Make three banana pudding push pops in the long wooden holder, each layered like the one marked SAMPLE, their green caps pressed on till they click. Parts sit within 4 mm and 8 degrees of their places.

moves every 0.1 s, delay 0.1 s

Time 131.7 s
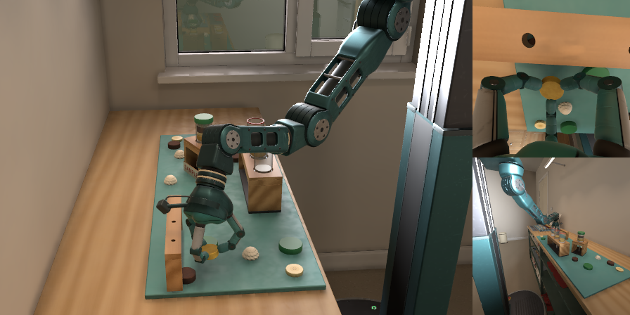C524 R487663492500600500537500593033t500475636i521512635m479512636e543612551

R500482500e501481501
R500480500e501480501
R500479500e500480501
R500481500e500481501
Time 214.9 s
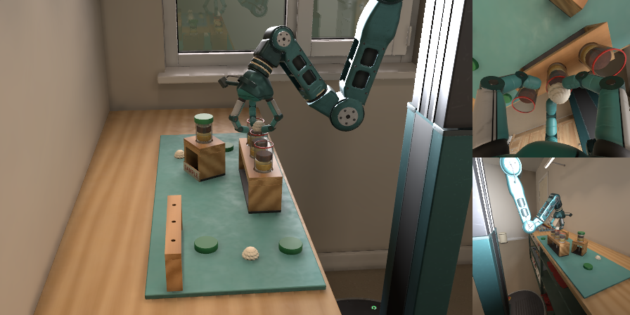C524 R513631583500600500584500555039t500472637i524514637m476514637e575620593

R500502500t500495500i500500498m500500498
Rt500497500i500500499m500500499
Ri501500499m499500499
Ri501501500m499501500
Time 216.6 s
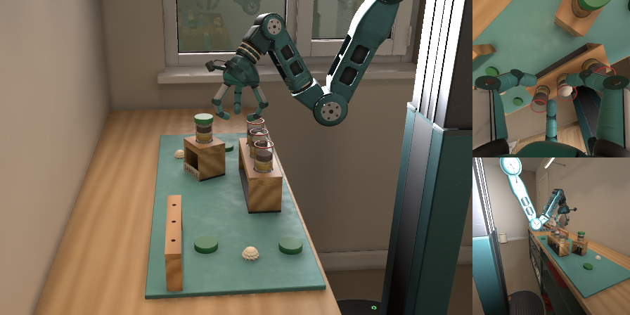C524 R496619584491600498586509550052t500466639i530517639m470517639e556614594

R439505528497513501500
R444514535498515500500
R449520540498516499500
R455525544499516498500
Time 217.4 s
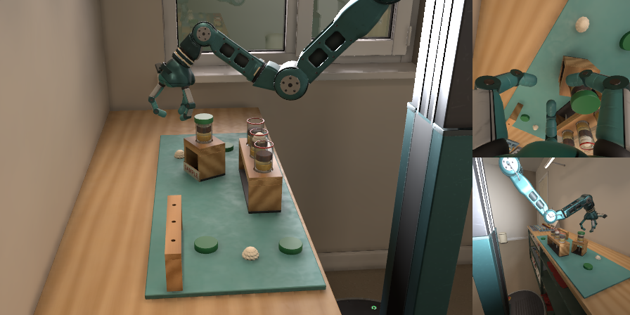C524 R457634616494600496599506511052t500466639i530517639m470517639e537600607

R489542552502514497500
R496540545502512497500
R501537538502509498500
R503529525502506499500
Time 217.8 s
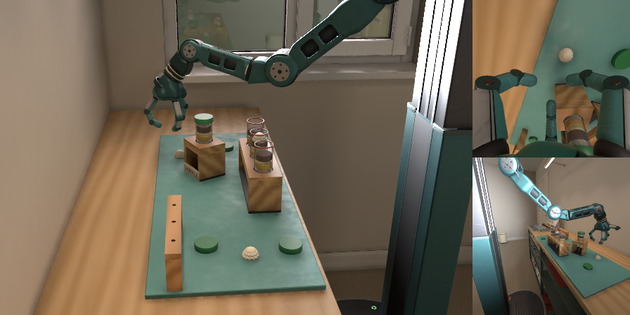C524 R453650636499600498600500493052t500466639i530517639m470517639e533594615

R504522515502504499500
R503512506
hold
hold
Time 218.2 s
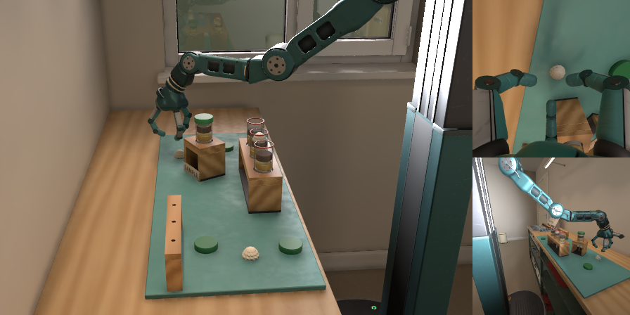C524 R454658642501600500599499488052t500466639i530517639m470517639e533593616

hold
R500501500
R500506500e500506500
R500513500e500513500
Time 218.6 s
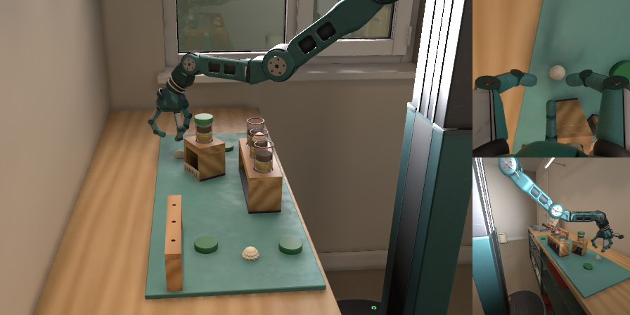C524 R454659642500600500599500488052t500466639i530517639m470517639e533594616

R500518500e501519500
R500517500e501518500
R500511500e501513500
hold
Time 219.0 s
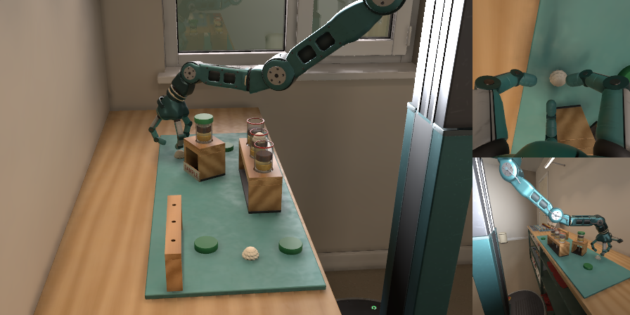C524 R454666642501600500599499488052t500466639i530517639m470517639e533601616

hold
hold
hold
hold
R499511501
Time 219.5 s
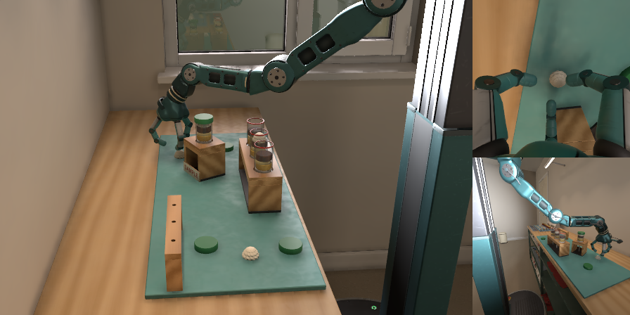C524 R454665642500600500599500488052t500466639i530517639m470517639e533601616

R499522501500500501500
R500524501
R500519500t500503497i498499497m502499497
R499512500t500503498i497499499m502499499
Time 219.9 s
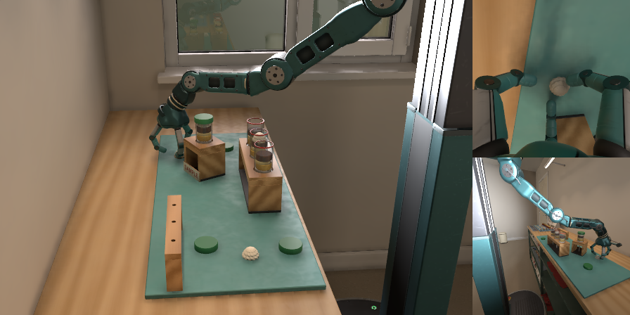C524 R454673642500600500599500488051t500466639i530517639m470517639e531599617

R500507500t500504497i495497498m505497498
R500503500t500499501i499500500m501500500
Rt500500501i497499499m503498499
Rt500503498i495497497m505497497
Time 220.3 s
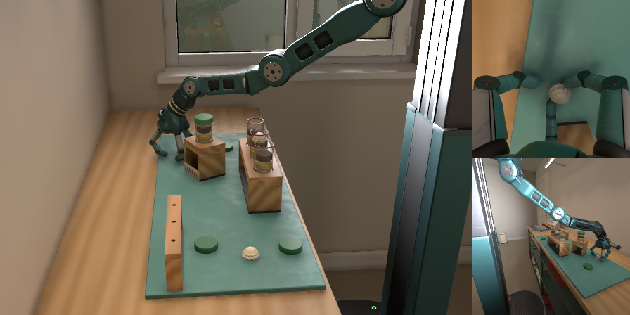C524 R454675642499600500599501488045t500469637i527515637m473515637e530597618

Rt500501500i497498500m503498500
Rt500503500i500500501m500500501
Rt500502500i498499500m502499500
Rt500504498i495497497m505497497
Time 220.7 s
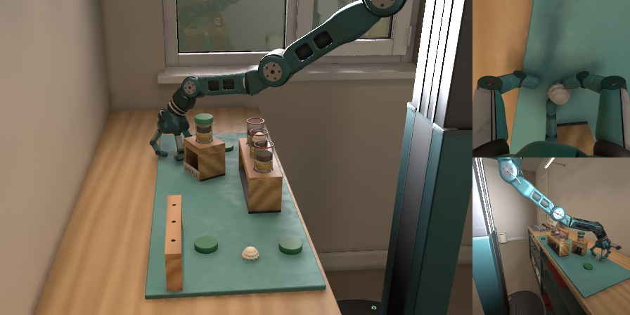C524 R454676642499600500599501488041t500471637i525515637m475515637e530597618

Rt500503498
hold
hold
R500500500
R500495500e500494500
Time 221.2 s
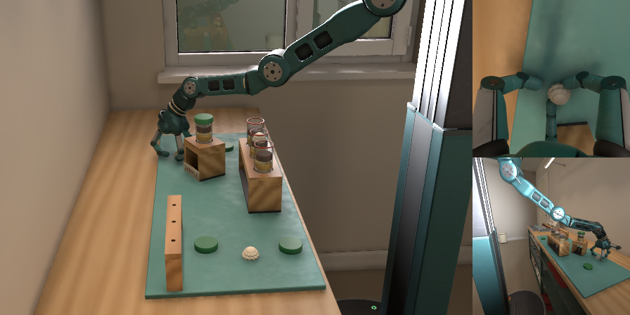C524 R454676642500600500599500488038t500475635i525514636m475514636e530597618

R500488500e500486500
R500481500e499480500
R500482500e500481500
R500488500e500487500
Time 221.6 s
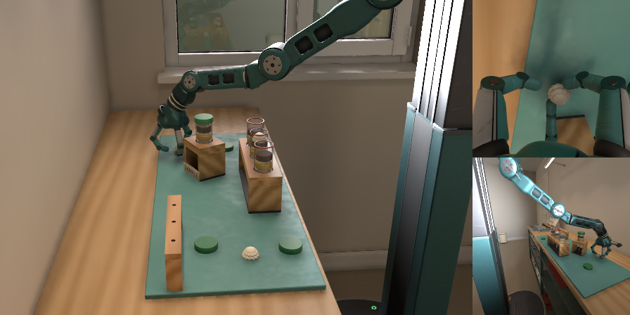C524 R454670642500600500599500488038t500475635i525514636m475514636e530591618

hold
hold
hold
R500499500
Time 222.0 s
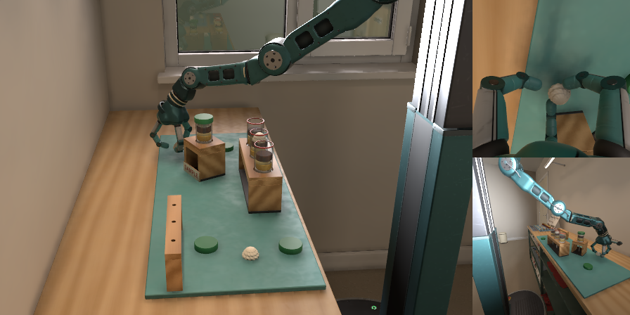C524 R454669642500600500599500488038t500475635i525514636m475514636e530590618

hold
R499495500500499500500i496498499m504498499
R496487500i495497498m505497498
R493472499499499500500
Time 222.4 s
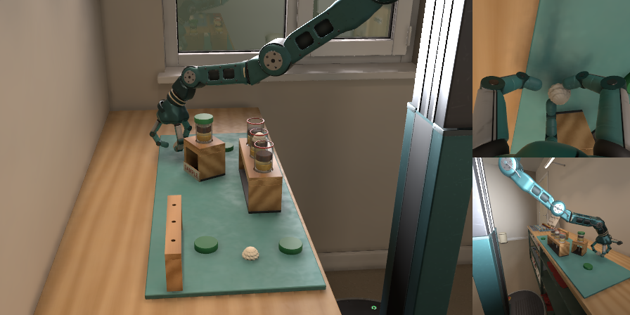C524 R453666642500600500599500489038t500475634i525514636m475514636e530590618

R493454497499498500500
R498443494499497500500
R507442489499497500500
R518449483499497500500
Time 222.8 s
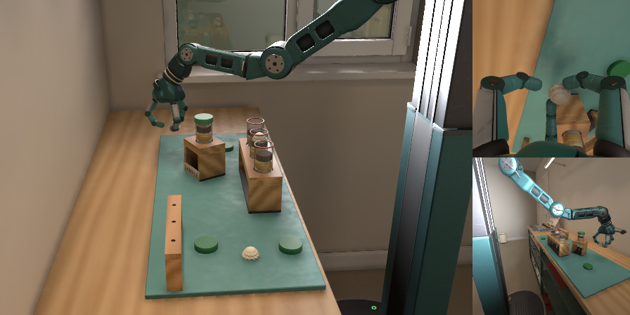C524 R452645640499600499600501492038t500475634i525514636m476514636e532593616

R528457478499496499500
R537467474499494499500
R545475470499493499500
R553483467499492498500
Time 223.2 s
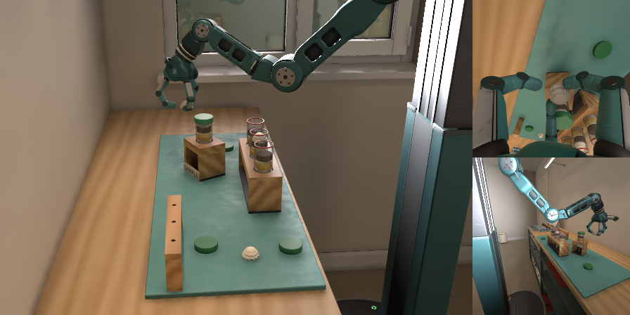C524 R466630629498600498600502500038t500475634i525514636m476514636e541603611

R558488466500492498500
R561493466500491498500
R563497467500490498500
R561499470500490498500
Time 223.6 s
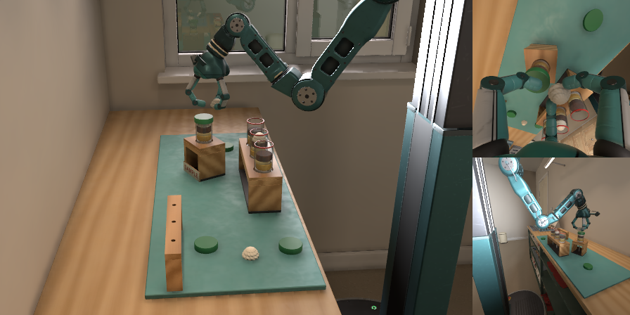C524 R491626615499600499599502513038t500475634i525514636m476514636e556613604

R555499475500492498500
R545501481501493498500
R532504488501495499500
R518504493500497499500
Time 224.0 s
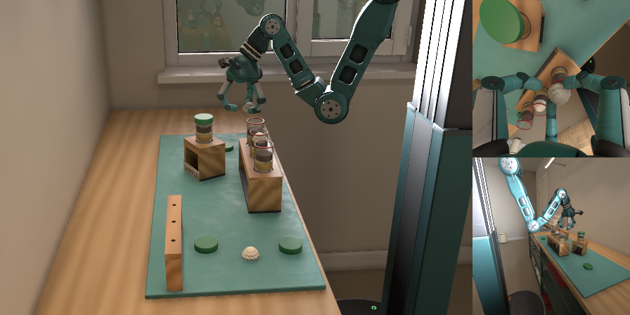C524 R510626607499600501597501522038t500475634i525514636m476514636e569619600

R508503497
hold
hold
hold
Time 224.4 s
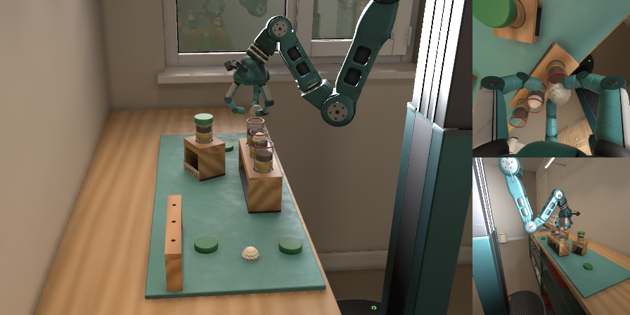C524 R512627606500600500597500523038t500475634i525514636m476514636e571619599

hold
R499505500
R498511499
R499513499
R500511500
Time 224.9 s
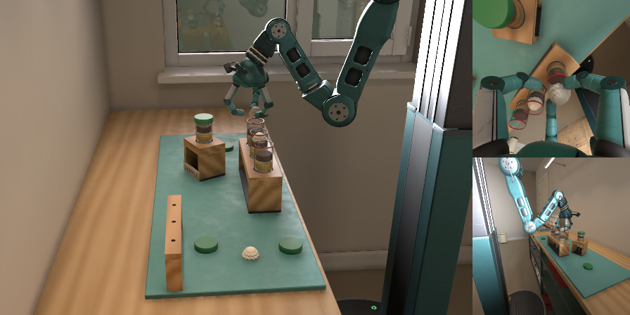C524 R511630606500600500597500523038t500475634i525514636m476514636e573620598

Rt500498501i497498499m503499499
R500502500t500495502i501501500m499501500
Rt500493502i503502501m496502501
Rt500494502i504502501
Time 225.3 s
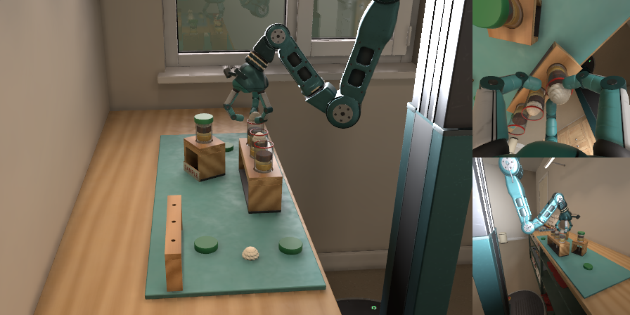C524 R511632606500600500597500523041t500472636i526515636m474515636e574620598

Ri503502501m497502501
Rm499501501
hold
hold
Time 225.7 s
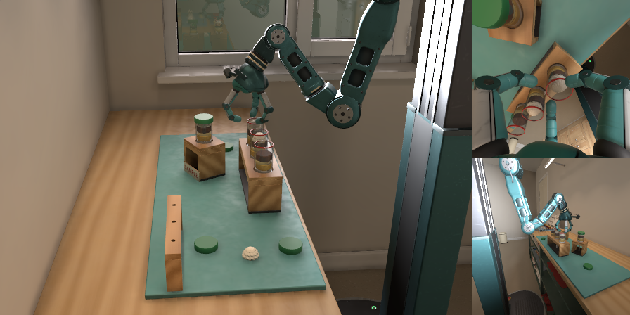C524 R511632606500600500597500523049t500467637i529517637m471517637e574620598

Ri499500500
R498493500t500499502i501500502m499501502
R495481500500501501500
R488474495500497503500t500499501
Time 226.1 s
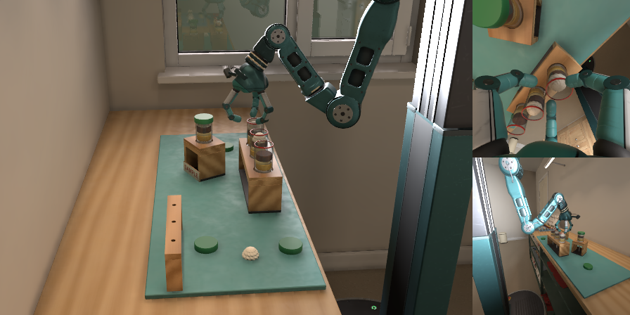C524 R511630606500600500597500523051t500467638i529517638m471517638e571619599

R479476486501490503500
R471486474502481501500
R466499460503472499500
R466511449503467498500
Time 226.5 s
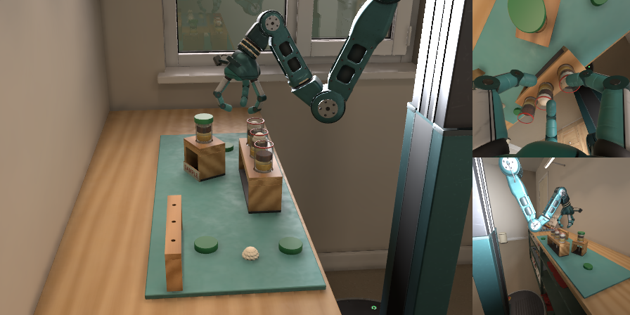C524 R501622599497600502591502541052t500466639i530517639m470517639e559615598

R470518441503465498500
R477522437503465498500
R483524435502465499500
R490526434501466499500
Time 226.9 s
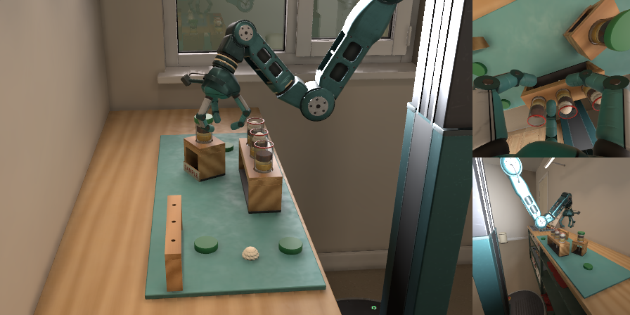C524 R489630574499600506560495580052t500466639i530517639m470517639e552612588

R496527433500468499500
R502528434499469499500
R508528434498470499500
R515528435498471499500
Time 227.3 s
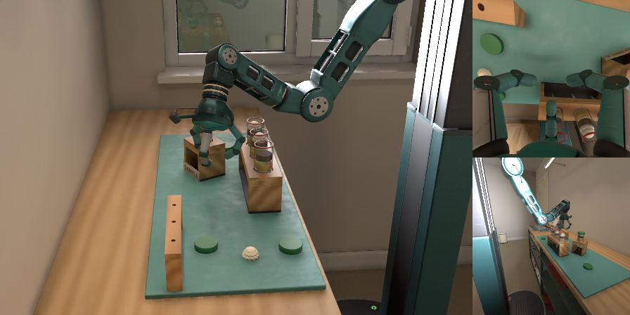C524 R488641547499600507518494598052t500466639i530517639m470517639e549609578

R520528437498473499500
R526529439497474499500
R531529442497474498500
R534528447497476498500
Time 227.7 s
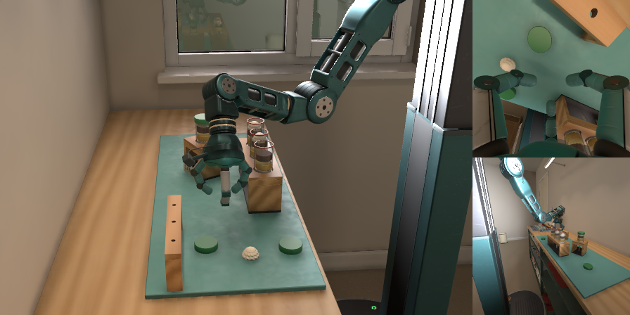C524 R497653521499600504480496598052t500466639i530517639m470517639e550606567

R534526453497478499500
R530523464497483499500
R522519476497488499500
R513513488498493499500
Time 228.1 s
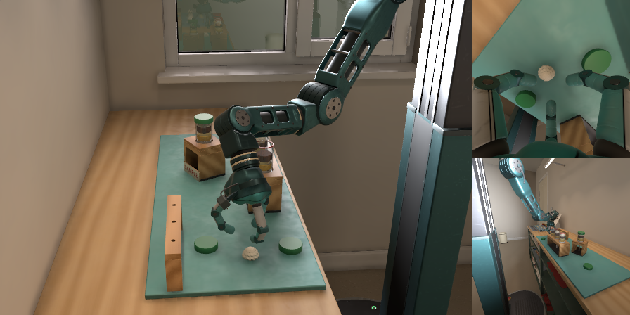C524 R509663503500600501453499588052t500466639i530517639m470517639e552604559

R506506496
hold
hold
hold
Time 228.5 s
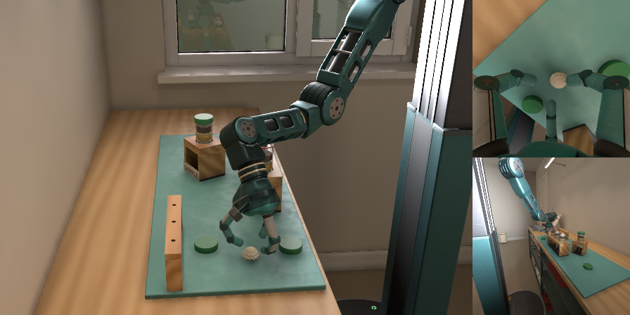C524 R512665501500600500449500586052t500466639i530517639m470517639e552604559

R500512501
R500523502
R500525502
R500519500t500503497i498499497m502499497
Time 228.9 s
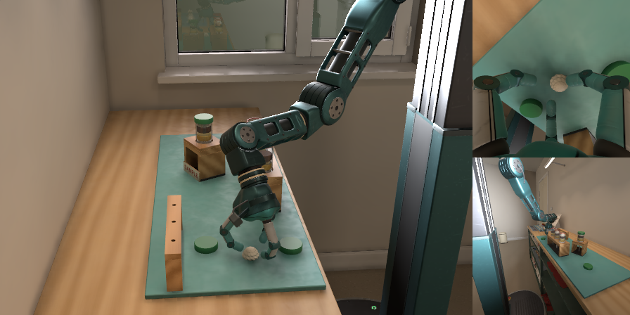C524 R512671501501600500449500586052t500466639i530517639m470517639e552603559

R500513500500500501500t500502498i498499499m502499499
R500507500t500504498i495497498m505497498
R500503500t500499501i499500500m501500500
Rt500500501i497498499m503498499
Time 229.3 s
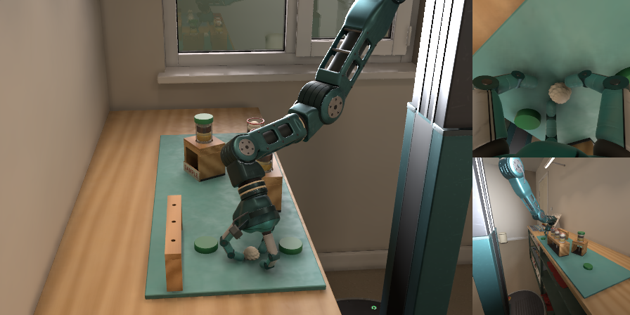C524 R512675501500600500449500586046t500469637i527515637m472516637e551603558

Rt500503498i495497497m506497497
hold
hold
Ri496498498
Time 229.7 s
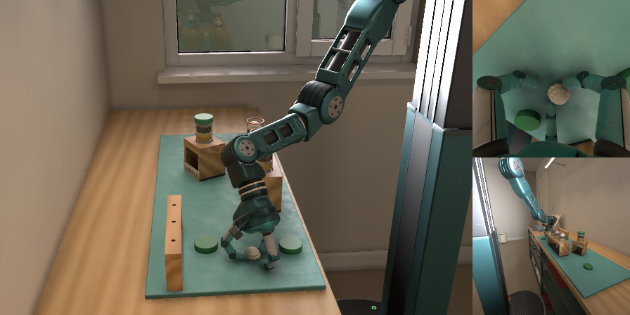C524 R512676501500600500449500586041t500472635i525514635m475515635e551603558

Rt500501500
hold
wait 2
R500486500
R498470501500501500500
